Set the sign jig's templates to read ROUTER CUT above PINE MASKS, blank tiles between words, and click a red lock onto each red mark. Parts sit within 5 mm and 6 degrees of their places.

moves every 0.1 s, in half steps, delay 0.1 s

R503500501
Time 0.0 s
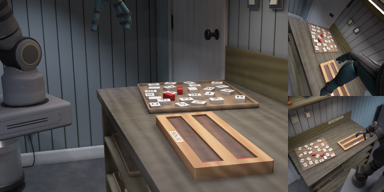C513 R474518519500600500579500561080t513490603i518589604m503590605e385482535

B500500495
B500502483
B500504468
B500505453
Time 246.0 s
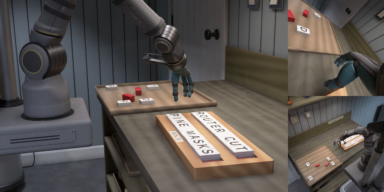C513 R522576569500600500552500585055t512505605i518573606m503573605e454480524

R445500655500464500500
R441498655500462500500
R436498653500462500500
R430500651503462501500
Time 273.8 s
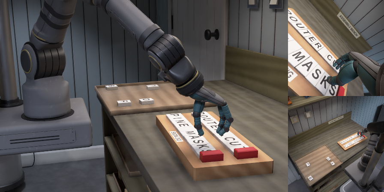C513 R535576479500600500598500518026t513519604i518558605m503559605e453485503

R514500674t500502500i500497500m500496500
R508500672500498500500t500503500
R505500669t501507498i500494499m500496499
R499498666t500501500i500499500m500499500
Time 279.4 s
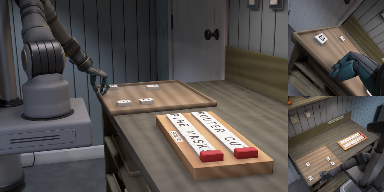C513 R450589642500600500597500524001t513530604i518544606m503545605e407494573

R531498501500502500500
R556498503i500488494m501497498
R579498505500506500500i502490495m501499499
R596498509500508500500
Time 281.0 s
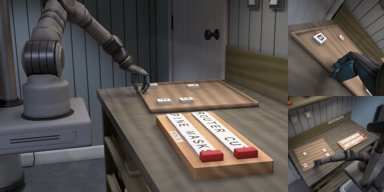C513 R490589646500600500599500511005t512528605i518545606m504546604e428503583

Rt500498500i500503500m500503500
Rt500495499i500507499m500506500
Rt500493500i500509500m500507501
Rt500496500m500506501
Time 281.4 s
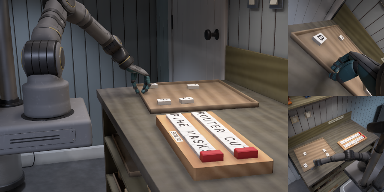C513 R490589646500600500599500511014t512524604i518551605m504552605e428503583

Ri499504500
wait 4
Rt500501500
hold
R499498498
hold
hold
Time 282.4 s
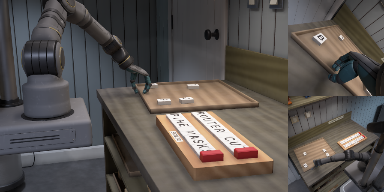C513 R490589646500600500599500511019t512523604i517555605m504555605e428503583

hold
R500488500
R499474498t500497500i500503500m499503500
R495448498t500492500i500508500m499509500
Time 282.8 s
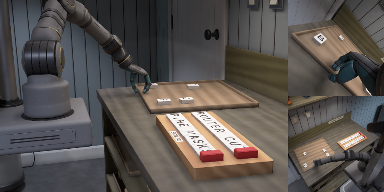C513 R490588646500600500599500511020t512523604i517556605m504556605e428502582

R489422496t500487500i500513500m500514500
R480400494t500488500i500512500m500512500
R472390491
R466392489
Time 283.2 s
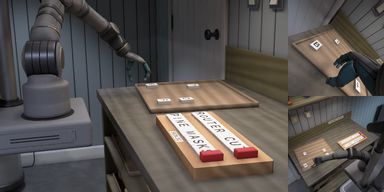C513 R486572645500600501599500511047t512510605i517569605m503570605e426494576

R464404488
R469428490
R477452493
R487476495
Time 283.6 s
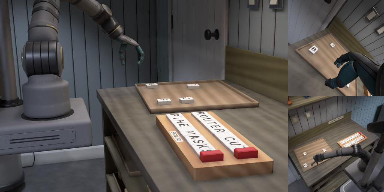C513 R481558644500600500599500511049t512509605i517570605m503570605e424488569

hold
hold
hold
hold
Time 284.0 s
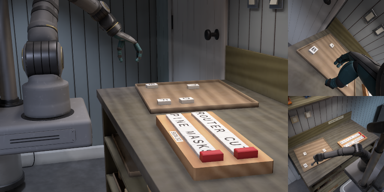C513 R480557644500600500599500511049t512509605i517570605m503570605e423487569

hold
hold
hold
hold
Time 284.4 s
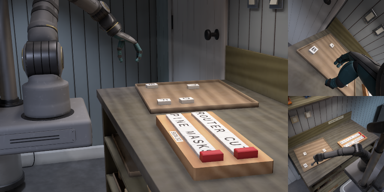C513 R480557644500600500599500511049t512509605i517570605m503570605e423488569

hold
hold
hold
hold
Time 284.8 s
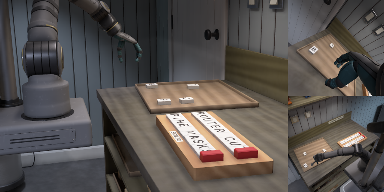C513 R480557644500600500599500511049t512509605i517570605m503570605e423488569

done
